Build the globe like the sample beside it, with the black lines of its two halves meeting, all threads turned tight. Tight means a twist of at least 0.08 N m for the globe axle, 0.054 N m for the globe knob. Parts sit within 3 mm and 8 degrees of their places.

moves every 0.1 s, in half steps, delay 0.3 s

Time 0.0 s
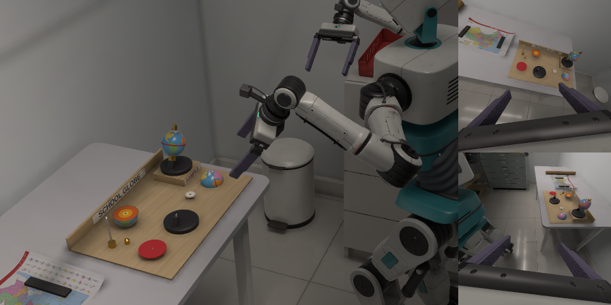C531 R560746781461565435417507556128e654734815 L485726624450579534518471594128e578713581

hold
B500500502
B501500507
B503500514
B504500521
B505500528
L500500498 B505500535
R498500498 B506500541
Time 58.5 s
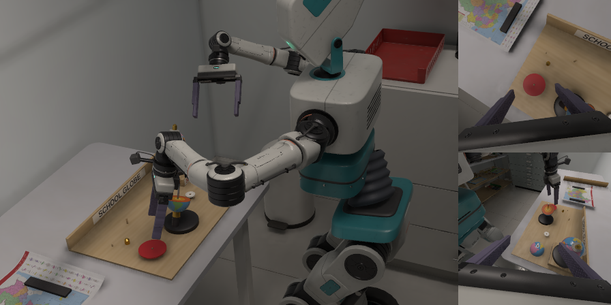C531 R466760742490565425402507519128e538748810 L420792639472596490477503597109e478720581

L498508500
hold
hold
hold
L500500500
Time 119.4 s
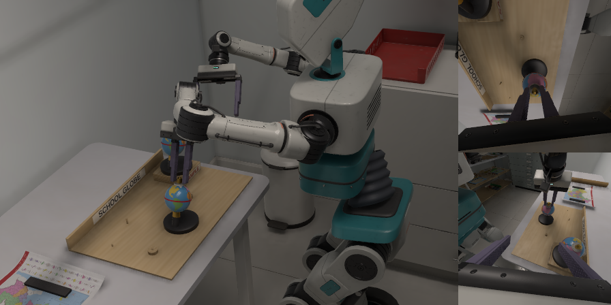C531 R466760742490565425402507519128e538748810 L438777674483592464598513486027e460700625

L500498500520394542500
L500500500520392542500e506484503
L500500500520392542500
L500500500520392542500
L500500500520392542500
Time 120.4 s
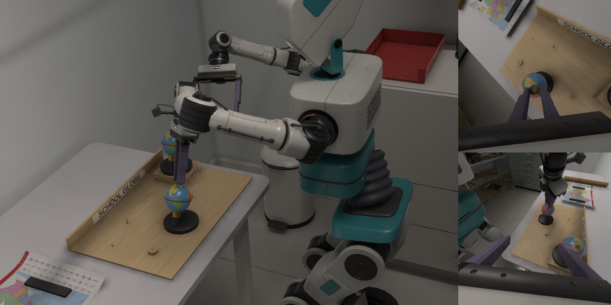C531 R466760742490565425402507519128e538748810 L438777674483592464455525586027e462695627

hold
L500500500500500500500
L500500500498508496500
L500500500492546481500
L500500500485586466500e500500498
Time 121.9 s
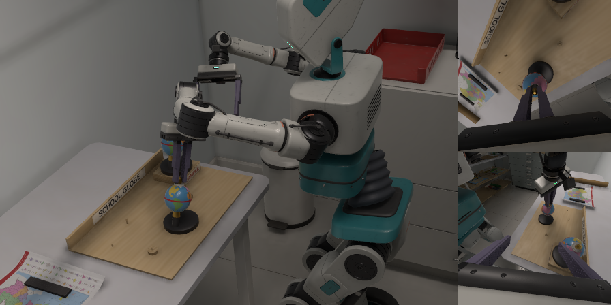C531 R466760742490565425402507519128e538748810 L438777674482592464590530531015e461699626

L500500500480606458500
L498500500480606458500
L498500500480608458500
L498500500480608458500
L498500500480608458500e500502500
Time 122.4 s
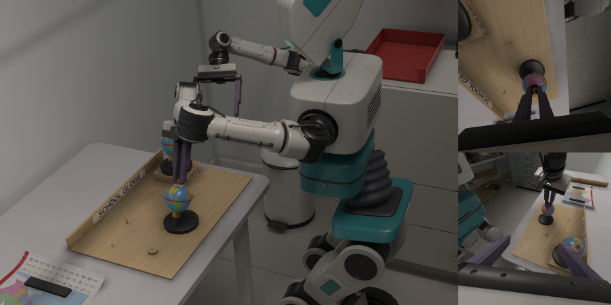C531 R466760742490565425402507519128e538748810 L438777674483592464567484428015e460701625

L498500500480608458500
L498500500480608460500
L498500500480608458500
L498500500480608458500e500500500
L500500502482600462500
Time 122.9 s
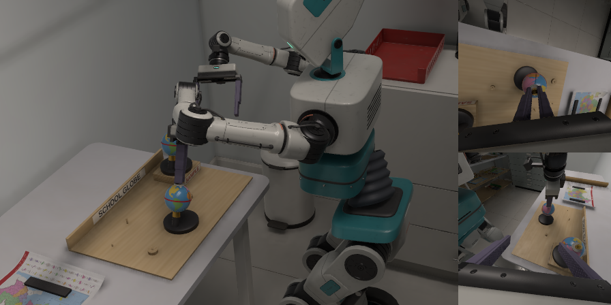C531 R466760742490565425402507519128e538748810 L438777674483592464475461412015e459703625

L500500500488564477500
hold
L500500500498504498500
hold
hold
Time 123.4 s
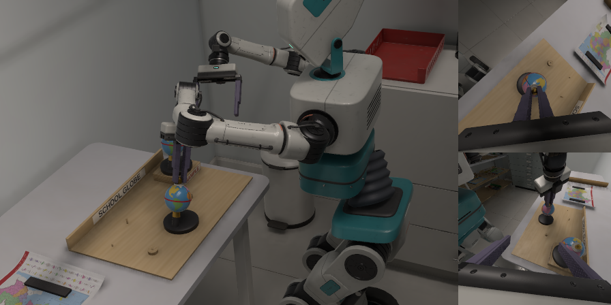C531 R466760742490565425402507519128e538748810 L438777674483592464412470465015e459704624

L500500500500500500512
hold
hold
hold
hold
hold
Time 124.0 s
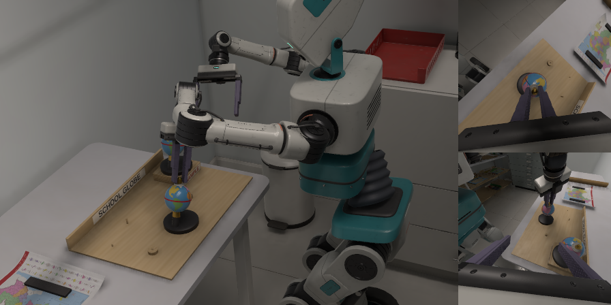C531 R466760742490565425402507519128e538748810 L438777674483592464411470465027e459704625

L502496502
L504488504
L507470509504502502500
L517452512510504505540
L533438507525508510540
L548432503541514516540
L551444495541514516540
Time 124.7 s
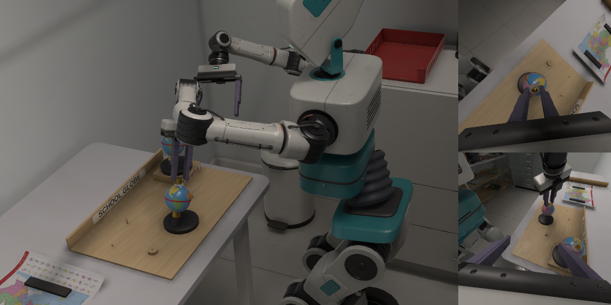C531 R466760742490565425402507519128e538748810 L439774675482592465411470466027e459702625

L543462490531510511540
L529480495520506506540
L514494497510504501525
L506500499
L502500498500500500500
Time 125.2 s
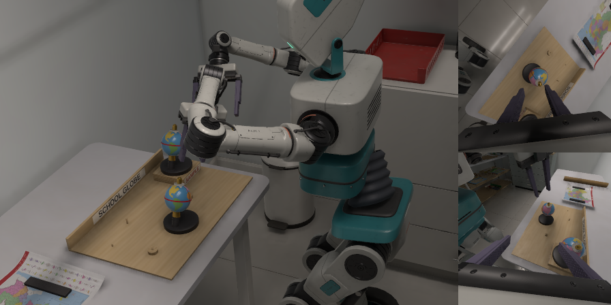C531 R466760742490565425402507519128e538748810 L451758675467594498412468465067e469700601

L500500500
hold
hold
hold
hold
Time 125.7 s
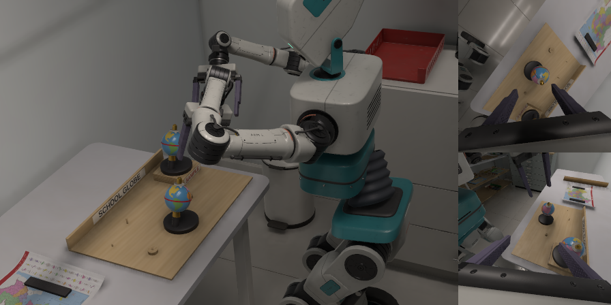C531 R466760742490565425402507519128e538748810 L452757675466594501411469466090e469701599

hold
hold
hold
hold
hold
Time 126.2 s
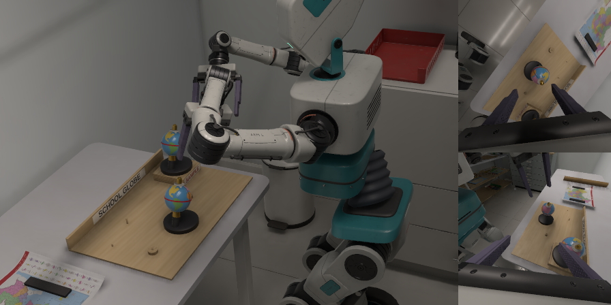C531 R466760742490565425402507519128e538748810 L452757675466594501411469466090e469701599

hold
hold
hold
hold
hold
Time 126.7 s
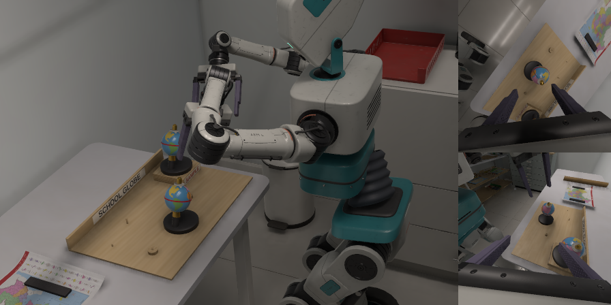C531 R466760742490565425402507519128e538748810 L452757675466594501411469466090e469701599

done
